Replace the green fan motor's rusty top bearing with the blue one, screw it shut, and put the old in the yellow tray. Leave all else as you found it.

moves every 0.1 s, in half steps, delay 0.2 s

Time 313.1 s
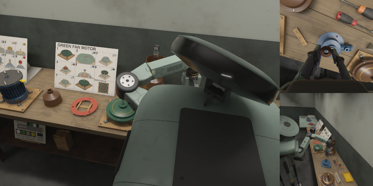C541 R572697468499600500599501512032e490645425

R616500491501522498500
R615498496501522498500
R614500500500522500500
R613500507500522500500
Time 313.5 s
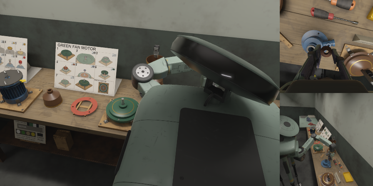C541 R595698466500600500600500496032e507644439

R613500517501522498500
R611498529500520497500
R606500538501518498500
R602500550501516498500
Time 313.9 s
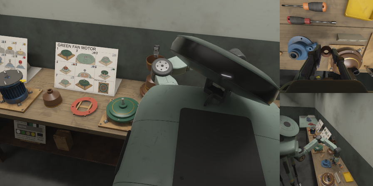C541 R619697468499600499598501480032e528644450

R596500560501516498500
R587500571503514497500
R583504578503514497500
R579514580503512497500
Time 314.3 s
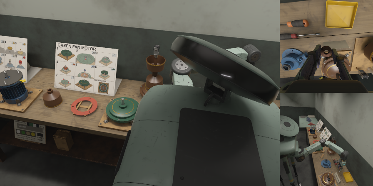C541 R640697479499600498595500469032e551646455

R572530577503510500500
R556554561503508500500
R537570540503506500500
R515568523
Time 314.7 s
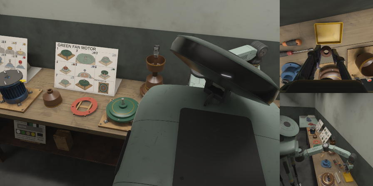C541 R656701494500600498592500461032e573651454

R505554512
R499538507
R499520502
hold
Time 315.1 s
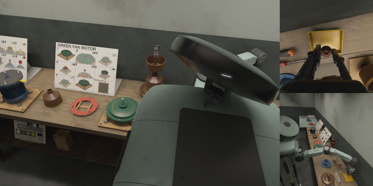C541 R660714498500600500591500459032e581658454

hold
hold
R500514500
R500530500
R500544500
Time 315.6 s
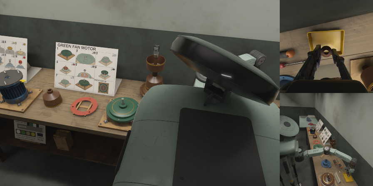C541 R659716498500600500591500460032e580660455

R499546502
R499544502
R500542500
R501530498
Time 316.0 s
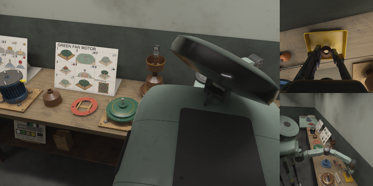C541 R659723498500600500591500460032e580663455

R501520498501500498514
R500508500
R497502500500500500500
hold
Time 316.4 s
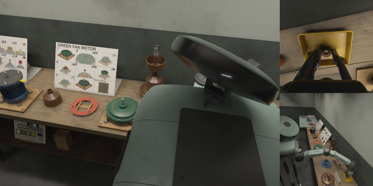C541 R660730498500600500591500460033e580667456

R500500500
hold
hold
hold
R500482500
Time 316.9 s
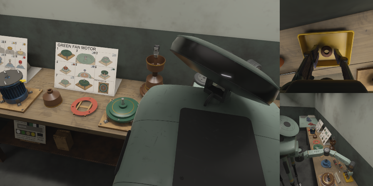C541 R659731498500600500592500460047e579667456

R500464500
R500440500
R500430497500500500523
R499414489
R496410476
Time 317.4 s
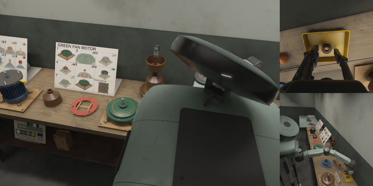C541 R659724498500600500592500460047e579664455

R492414462
R487426456
R490442461
R493460471
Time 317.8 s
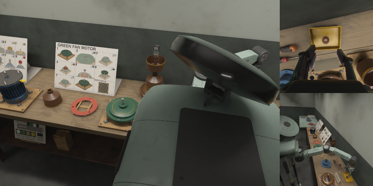C541 R658706493500600500591500460069e577654454

R496480483
hold
hold
hold
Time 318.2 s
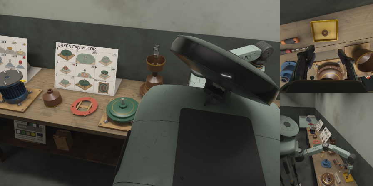C541 R657697487500600500592500460070e573649454

hold
hold
hold
hold
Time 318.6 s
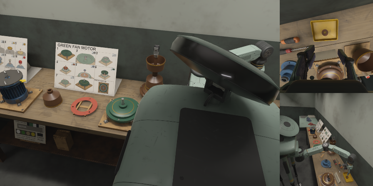C541 R657697487500600500592500460070e573649454

hold
hold
hold
hold
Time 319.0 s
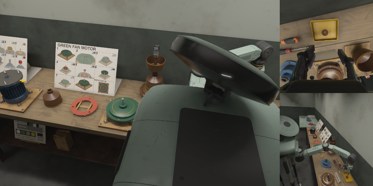C541 R657697487500600500592500460070e574649454

hold
hold
hold
hold
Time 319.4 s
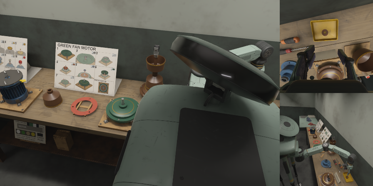C541 R657697487500600500592500460070e574649454

done
